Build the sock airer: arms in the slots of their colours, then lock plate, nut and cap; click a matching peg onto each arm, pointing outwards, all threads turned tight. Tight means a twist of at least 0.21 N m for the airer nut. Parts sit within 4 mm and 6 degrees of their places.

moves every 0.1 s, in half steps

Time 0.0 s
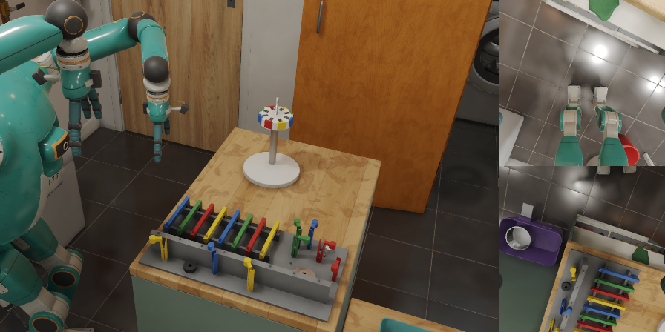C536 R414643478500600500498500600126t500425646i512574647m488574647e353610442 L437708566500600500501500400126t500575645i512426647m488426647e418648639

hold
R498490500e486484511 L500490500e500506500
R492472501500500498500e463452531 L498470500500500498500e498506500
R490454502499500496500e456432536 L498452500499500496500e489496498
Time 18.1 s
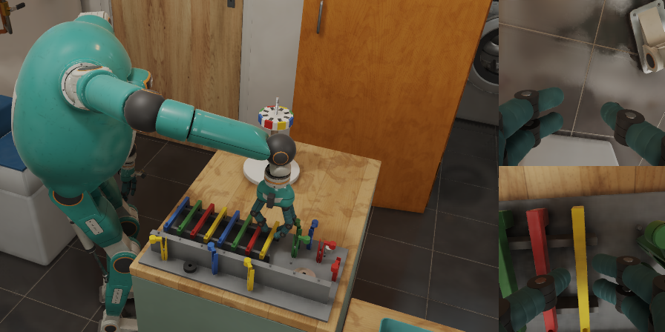C536 R516715487500600500594500466017t500482646i512516646m488516646e443638492 L378862695494599492481491402030t500524646i512477647m488477647e373731718

R500526500t500506500i500495500m500495500e507504503
R500514500t500506500
R500506500t500506500i500495500m500495500
R500504500t500501500i500495500m500495500
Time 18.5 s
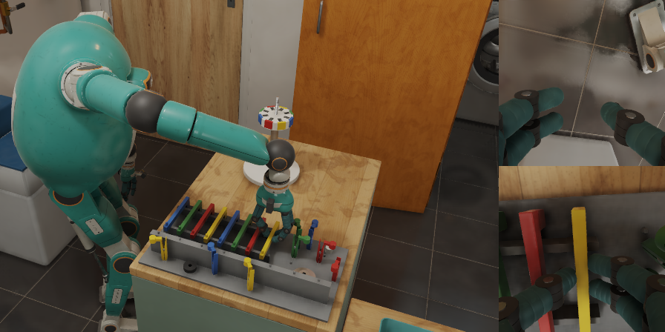C536 R516718487500600500594500466007t500488646i512512647m488512647e444639493 L378862695494599492481491402030t500524646i512477647m488477647e373731718

Rt500508497i500494498m500494498
Rt500515492i500489495m500489495
Rt500522488i500485492m500485492
hold
R500498500t500521489i500484493m500484493
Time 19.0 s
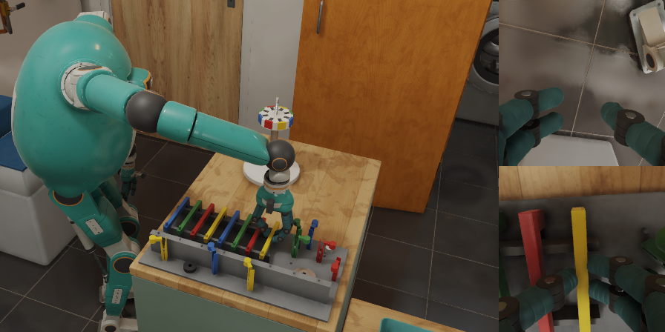C536 R516718487500600500594500466004t500489645i512511646m488511646e444639493 L378862695494599492481491402030t500524646i512477647m488477647e373731718

R500484502
R502468510500496500500
R507448537500488500500
R509432565500482500500
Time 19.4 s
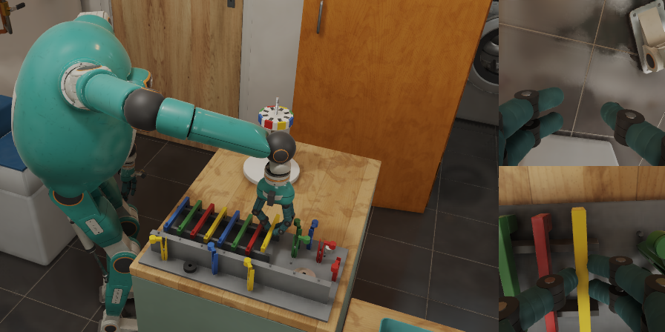C536 R516712490500600500595500470004t500489645i512511646m488511646e443637493 L378862695494599492481491402030t500524646i512477647m488477647e373731718

R512422581500478500500
R513418585500474498500
R515418587500474498500
R513416587500474500500e519466525
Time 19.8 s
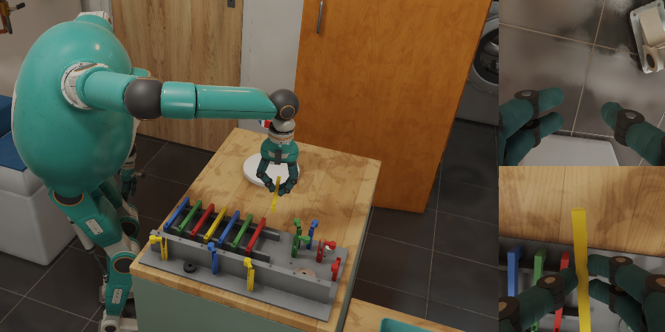C536 R519695508502600500599498487004t500489645i512511646m488511646e444631496 L378862695494599492481491402030t500524646i512477647m488477647e373731718

R513418587500474500500e524464532
R515416587500474498500e525468536
R515418585500476498500e527470538
R513418585500476498500e528470544
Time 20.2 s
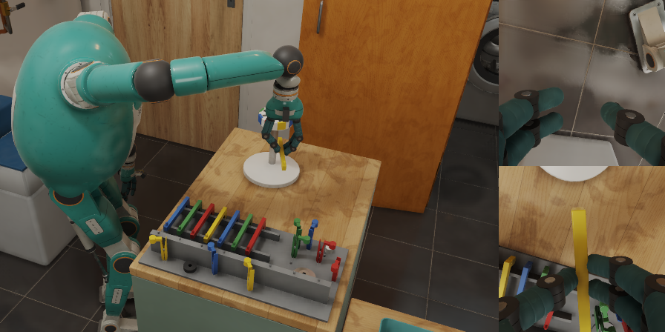C536 R521677526503600499600497506004t500489645i512511646m488511646e448624503 L378862695494599492481491402030t500524646i512477647m488477647e373731718

R513418585502474498500e529466548
R514422583502476500500e530466556
R512430571500480500500
R510444557500482498500
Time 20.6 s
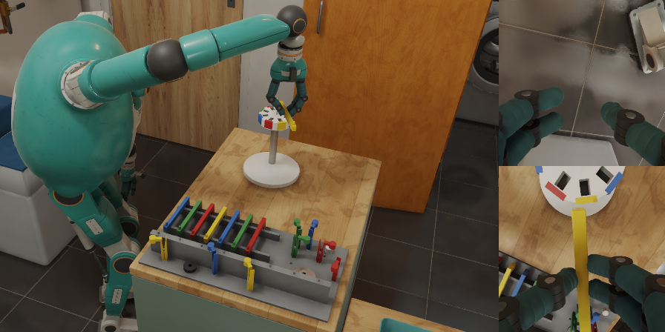C536 R524660544503600500597497523004t500489645i512511646m488511646e454618515 L378862695494599492481491402030t500524646i512477647m488477647e373731718

R505462540500488498500
R502478522500494500500
R502490510500496500500
hold
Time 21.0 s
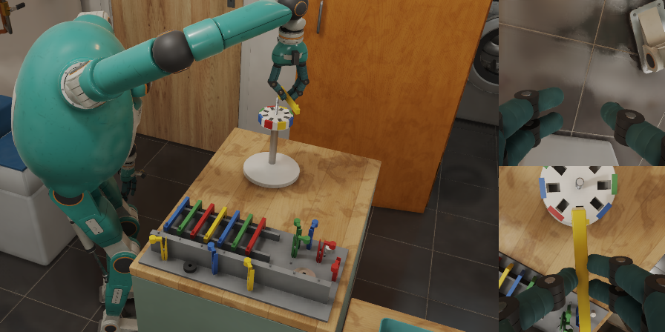C536 R524654550504600500596496529004t500489645i512511646m488511646e456615519 L378862695494599492481491402030t500524646i512477647m488477647e373731718

hold
hold
hold
R502518498
R504536497
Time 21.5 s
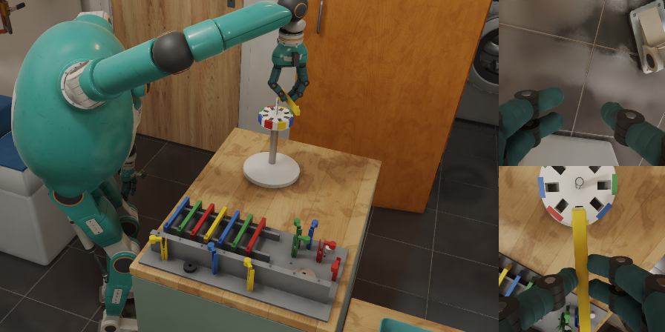C536 R525657549504600500595496529004t500489645i512511646m488511646e456616519 L378862695494599492481491402030t500524646i512477647m488477647e373731718

R506554497502502498500
R504562497
R502554498
R502534498
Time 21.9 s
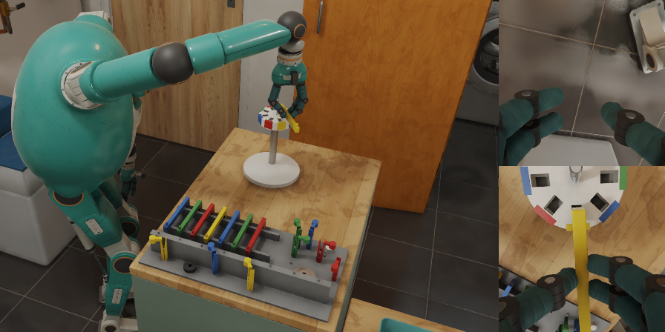C536 R525668549505600501596495529004t500489645i512511646m488511646e456620515 L378862695494599492481491402030t500524646i512477647m488477647e373731718

R500514500
hold
R500500500
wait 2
R500504500
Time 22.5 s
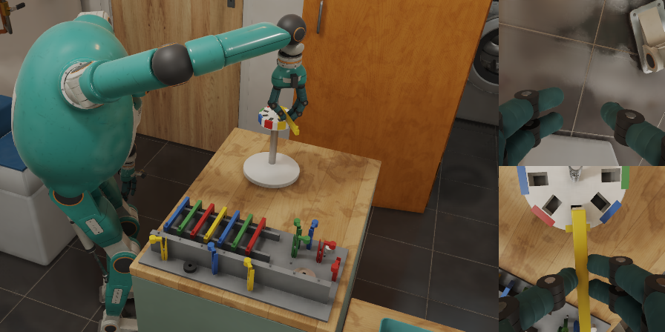C536 R525669549505600501596495529004t500489645i512511646m488511646e456621514 L378862695494599492481491402030t500524646i512477647m488477647e373731718

R500508500
R500510500502500500500
R500510500e498496498
R500510500
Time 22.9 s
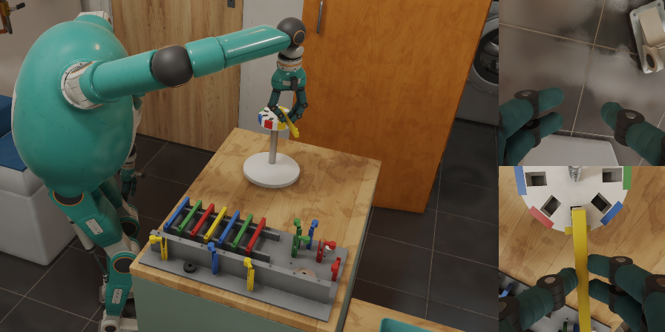C536 R525671549505600502596494529004t500489645i512511646m488511646e456621514 L378862695494599492481491402030t500524646i512477647m488477647e373731718

R500510500
R500510500
R500512500
R500512500t500520490i500483492m500483492
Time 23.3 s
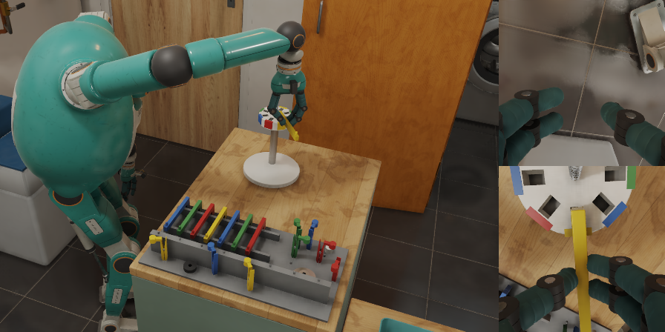C536 R525674549505600502596494529004t500489645i512511646m488511646e456621513 L378862695494599492481491402030t500524646i512477647m488477647e373731718

R500510500
R500510500
R500510500
hold
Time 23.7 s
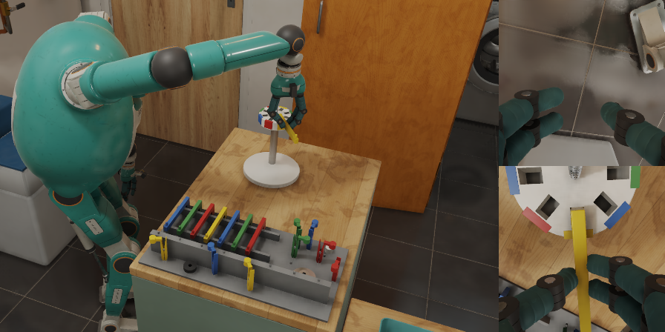C536 R525676549505600502596494529004t500489645i512511646m488511646e456622513 L378862695494599492481491402030t500524646i512477647m488477647e373731718

hold
hold
Rt500510496i500491497m500491497
Rt500500499i500499500m500499500
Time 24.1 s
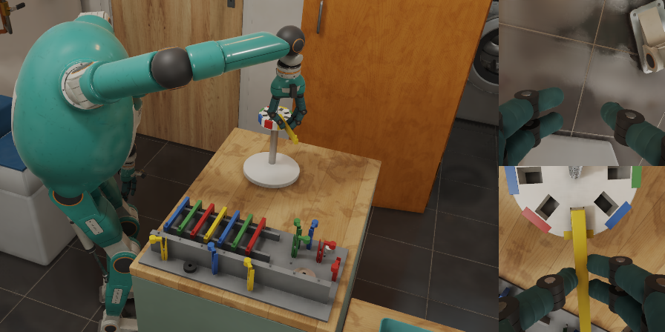C536 R525676549505600502596494529004t500489645i512511646m488511646e456622513 L378862695494599492481491402030t500524646i512477647m488477647e373731718

Rt500499500i500501500m500502500
Rt500498500i500503500m500503500
Rt500497500i500504500m500504500
Rt500497500i500504500
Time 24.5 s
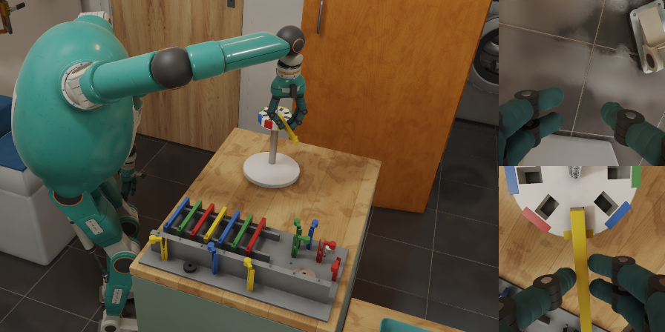C536 R525676549505600502596494529010t500486646i512513647m488514647e456622513 L378862695494599492481491402030t500524646i512477647m488477647e373731718

Rt500497500i500502500
Rt500498500i500501500
Ri500501500m500501500
Rt500499500
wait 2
R500492500
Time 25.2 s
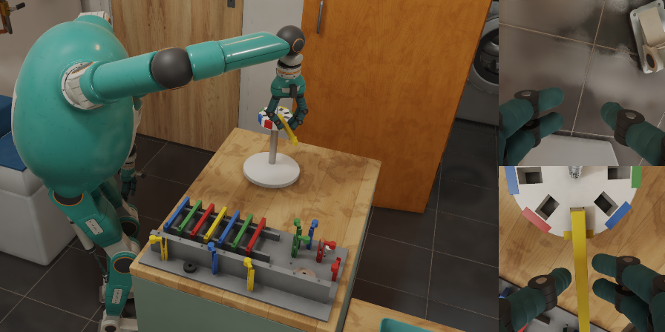C536 R525676549505600502596494529016t500483646i512516647m488516647e456622513 L378862695494599492481491402030t500524646i512477647m488477647e373731718

R500474500
R495456485500506500500
R487444458500516500500
R477460427498526502500
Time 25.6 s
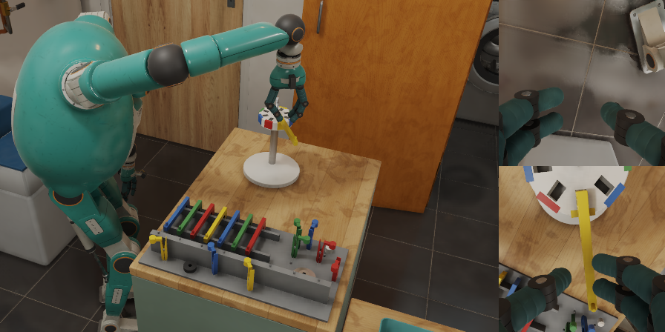C536 R524666543505600501598494521016t500483646i512516647m488516647e454620512 L378862695494599492481491402030t500524646i512477647m488477647e373731718

R469498402499534504500
R467532390499536504500
R465550390501536504500e452522443
R468560398501536504500e455522451
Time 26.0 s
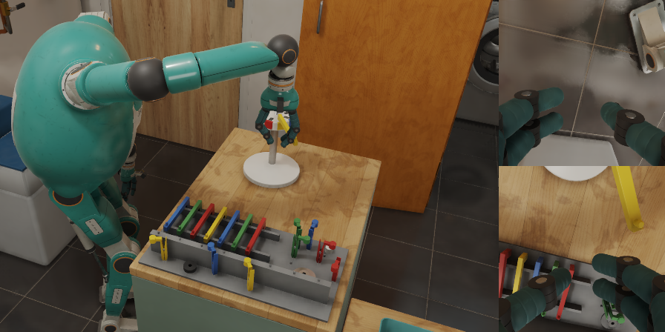C536 R517674520503600500600497495016t500483646i512516647m488516647e445624500 L378862695494599492481491402030t500524646i512477647m488477647e373731718

R469568404498534502500
R472576409498532502500
R473584417501530504500
R478582431500524502500
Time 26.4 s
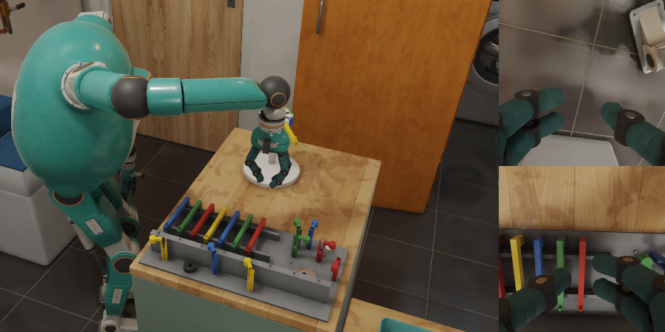C536 R511690501500600500596500472016t500483646i512516647m488516647e437630492 L378862695494599492481491402030t500524646i512477647m488477647e373731718

R483576450500516502500
R491562471500510500500
R496544487
R499524496500502500500
